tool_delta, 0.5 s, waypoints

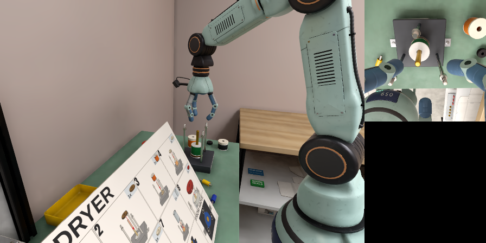R 68 252 752, 0 100 0, 71 0 71, 60, tips 0 -38 147, 33 19 147, -33 19 146. Base. Camera 448, 1 35 94, 100 -3 0

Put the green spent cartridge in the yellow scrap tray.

R490490583500499499500i500500500m500500500 B500500500
